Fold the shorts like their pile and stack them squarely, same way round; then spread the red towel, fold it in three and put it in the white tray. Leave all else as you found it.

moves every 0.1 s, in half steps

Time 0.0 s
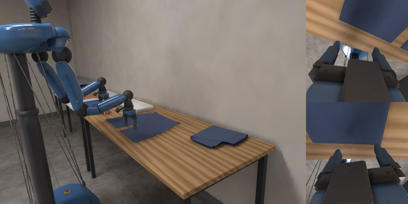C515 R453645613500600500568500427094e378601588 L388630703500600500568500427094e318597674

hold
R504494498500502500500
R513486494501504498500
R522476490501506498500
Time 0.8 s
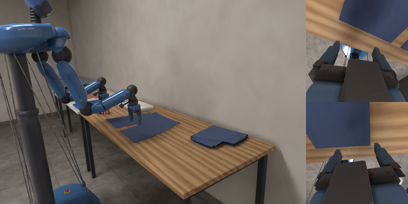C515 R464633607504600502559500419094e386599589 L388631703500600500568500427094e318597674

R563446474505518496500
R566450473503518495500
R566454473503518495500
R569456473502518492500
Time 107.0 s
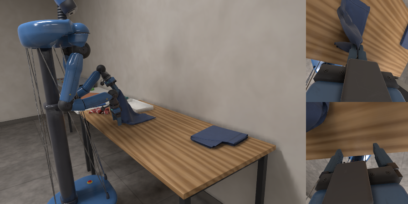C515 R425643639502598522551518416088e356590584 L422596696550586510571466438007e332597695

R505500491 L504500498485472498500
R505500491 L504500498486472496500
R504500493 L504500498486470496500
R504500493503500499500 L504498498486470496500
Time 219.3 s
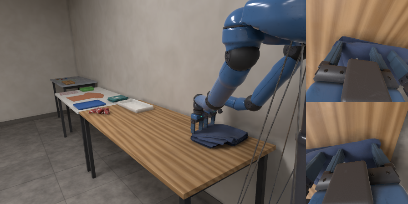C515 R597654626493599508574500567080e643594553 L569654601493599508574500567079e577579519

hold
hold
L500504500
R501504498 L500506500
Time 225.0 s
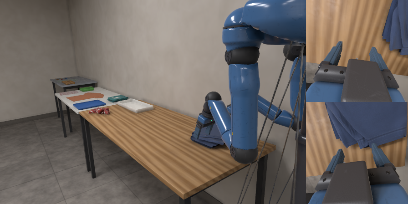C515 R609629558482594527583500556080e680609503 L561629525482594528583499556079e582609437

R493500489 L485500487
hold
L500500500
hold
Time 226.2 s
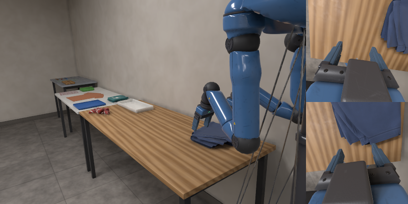C515 R608616556482595527583500556080e679598504 L558616523482594528583500556079e583598437

Re507472495 L501488498e501474494
hold
hold
hold
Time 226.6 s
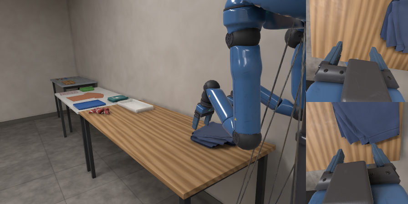C515 R608615556482595527583500556080e680594504 L558615522482595527583500556079e583594436

L499498502
hold
B499501499
B497503496
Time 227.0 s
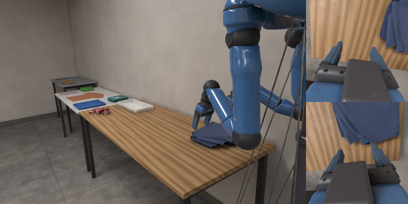C515 R608614556482595527583500556080e680594504 L558614523482594527583500556079e583594436

B496506493
B495508491
B493510489
B492512487
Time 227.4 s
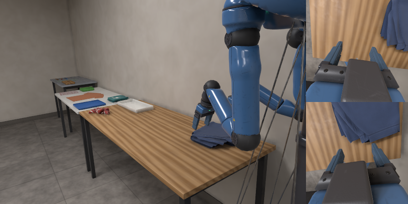C515 R609614553483595527584500554080e680594499 L558614521483594528584500554079e581594434

B491515484
B489516481
B487518478
B486520477
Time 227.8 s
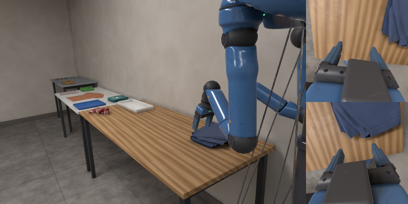C515 R611615546484595528587500549080e678594488 L558614517484594529587500549079e576594429

B486523475
B484525472
B483527469
B482528468
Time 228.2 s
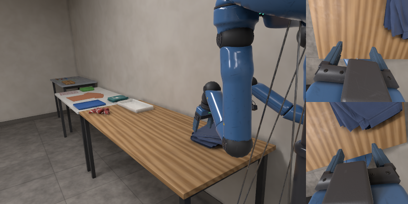C515 R612614538486595529591500542080e675594473 L558614513487594530591500542079e568594422

B481530466
B479532464
B479533463
B478535461
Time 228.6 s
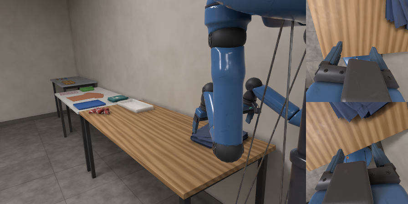C515 R614614523490595531595500531080e669594453 L557614505490594531595500530079e557594415

B477536459
B476538457
B476539456
B475540455
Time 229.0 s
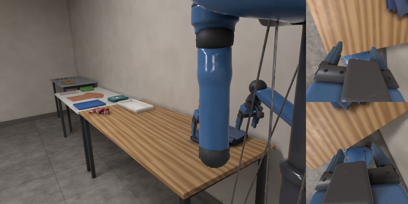C515 R613614508494595532598500518080e658594431 L554614497495594532598500518079e542594408

B474541454
B474542453
B474543452
B473543451
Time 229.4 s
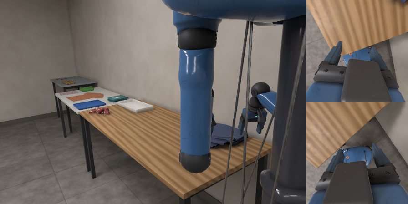C515 R610614490499595532600500503080e644594408 L551614489499594533600500503079e526594403

B473544451
B472544451
B472545450
B472545449
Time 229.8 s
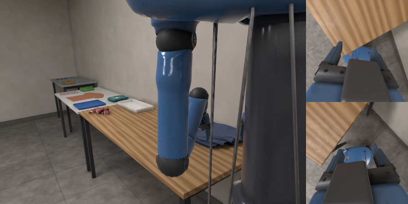C515 R605614475503595532599500489080e625594387 L546614482504594533599500489079e507594399

B472546449
B472545449
B472545450
B472545450
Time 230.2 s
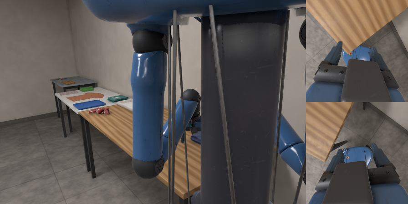C515 R596614457509595531596500472080e602594368 L539614474510594531596500472079e488594399

B473544450
B473544450
B473543451
B473542453
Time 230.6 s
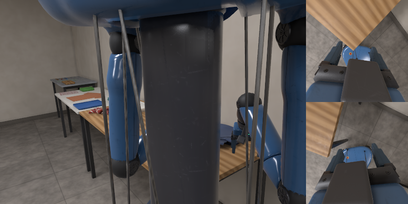C515 R585614442514595529590500457080e578594353 L531614468514594530590500457079e470594402

B474542454
B474541454
B475540455
B476539456
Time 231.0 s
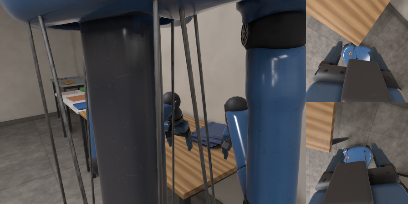C515 R573614430518595527583500445080e553594343 L523614463519594527583500445079e453594407

B477538458
B477536459
B478534461
B479533463
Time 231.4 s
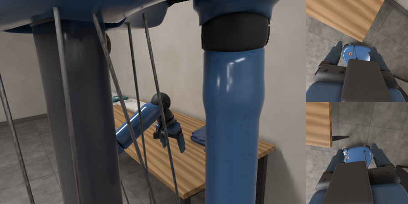C515 R561614421521595524576500435080e530594338 L516614461522594525576499434079e439594414

B480531464
B481530466
B482528468
B483526471
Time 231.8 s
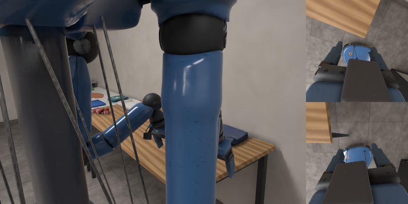C515 R550614415524595522568500427080e511594335 L510614459524594522568500427079e429594420

B484524473
B485522475
B487520476
B488518479
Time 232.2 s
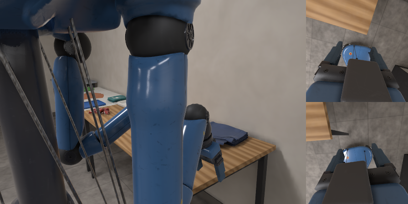C515 R543614411525595520563500422080e496594335 L505614458526594520563499422079e421594426

B489516482
B491514484
B493512486
B494510489
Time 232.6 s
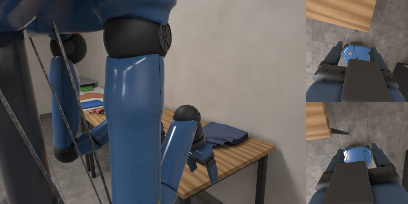C515 R537614409526595519558500419080e486594335 L502614458527594519558499419079e416594430

B495507492
B496505494
hold
B499501499
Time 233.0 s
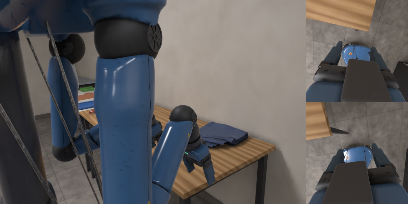C515 R534614408527595518556500417080e483594335 L501614458527594518556499417079e415594432

B500502500
B500505500
B501507500
B501510500
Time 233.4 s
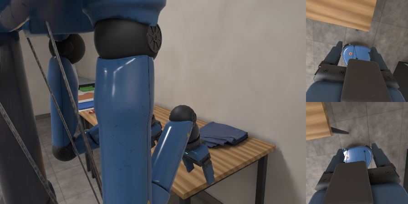C515 R534614409526595518556500417080e482594337 L500614458527594518556500417079e414594433

B501512500
B500515500
B500517500
B501519500
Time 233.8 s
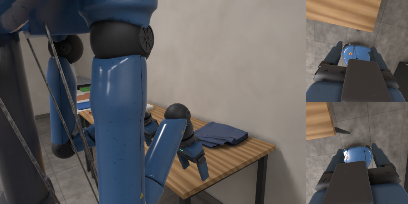C515 R530614415527595518556500417080e479594342 L497614464527594518556500417079e410594439

B502521500
B501524500
B501527500
B502528500
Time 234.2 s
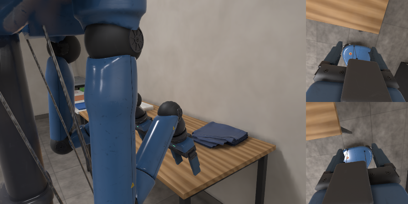C515 R525614424526595518556500417080e473594351 L491614473527594518556500417079e405594448

B502530500
B502533500
B502535500
B502537500
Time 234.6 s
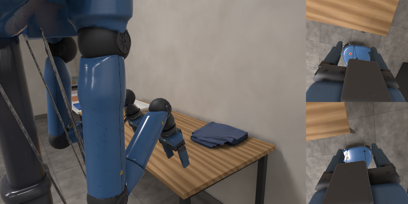C515 R517614436527595518556500417080e466594364 L484614486527594518556500417079e397594460

B502539500
B502541500
B502543500
B502545500
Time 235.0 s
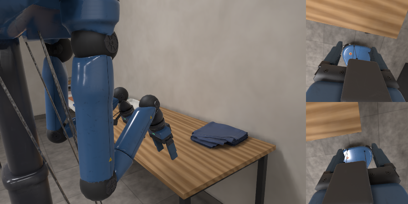C515 R509614450527595518556500417080e456594380 L475614500527594518556500417079e388594476

B503547501
B503549501
B503550500
B502551500
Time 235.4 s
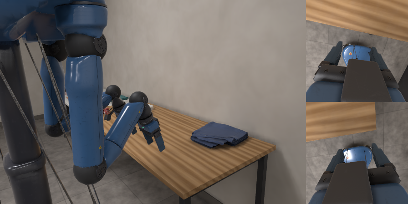C515 R496614471527595518557500418080e445594398 L463614521527594518556500417079e377594495

B503553500
B503554500
B503555500
B503557500
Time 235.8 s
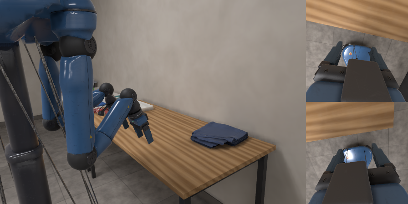C515 R484614492527595518557500418080e433594419 L450614541527594518557500418079e364594515

B503558500
B503559500
B503560500
B504561500
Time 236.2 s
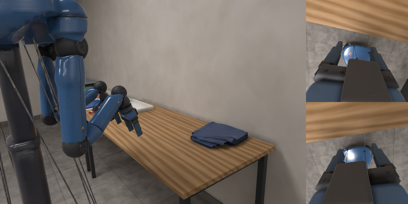C515 R470614514527595518557500418080e419594442 L437614564527594518557500417079e350594538

B503561500
B503562501
B503563501
B504563500
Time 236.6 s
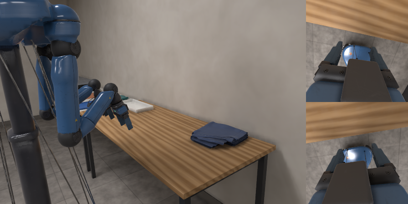C515 R456614539527595518557500418080e404594466 L422614588527594518557500418079e336594562

B504563500
B504564500
B503564500
B503564500
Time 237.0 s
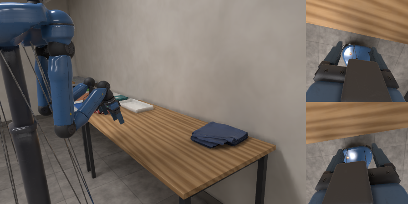C515 R441614563527595518557500418080e390594490 L407614613527594518557500418079e321594586

B503564500
B504564500
B504564500
B503563500
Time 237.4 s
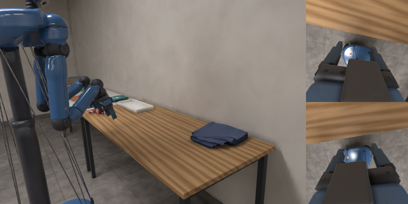C515 R428614585527595518557500418080e375594515 L394614634527594518557500418079e306594611

B503563500
B503562501
B504561500
B503561500
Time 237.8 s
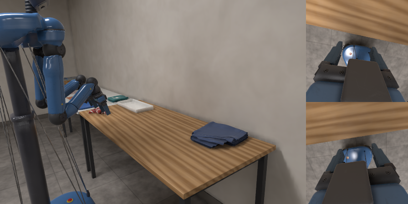C515 R411614612527595518557500418080e360594539 L377614661527594518557499418079e292594635

B503561500
B503560500
B504558500
B503557501
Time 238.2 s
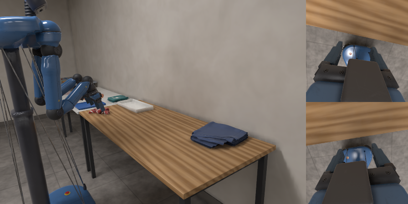C515 R397614635527595518557500418080e346594562 L363614684527594518557499418079e278594658

B503556500
B503555500
B503553500
B503552500
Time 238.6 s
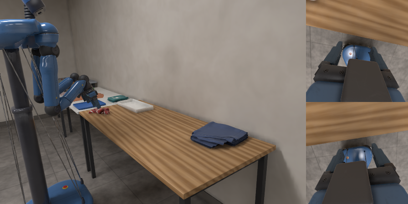C515 R386614654527595518557500418080e333594583 L352614703527594518557500418079e265594679

B503550500
B502549500
B502548500
B503546500
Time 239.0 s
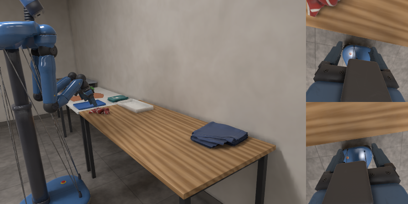C515 R374614673527595518557500418080e322594602 L340614722527594518557499418079e253594698

B503543501
B502541501
B502540500
B502539500
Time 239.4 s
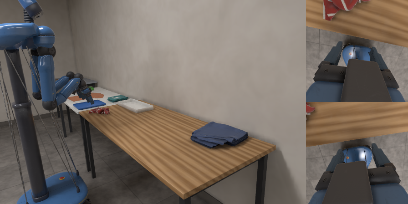C515 R363614691526595518557500418080e312594618 L329614741527594518557499418079e243594714

B502536500
B502533500
B502531500
B501530500
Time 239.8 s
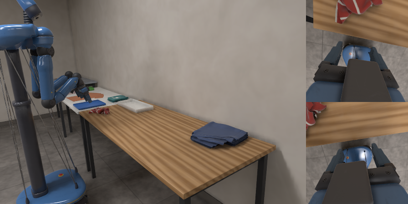C515 R356614703527595518557500418080e304594632 L322614753527594518557499418079e235594727

B501528500
B501525500
B502522500
B501520500
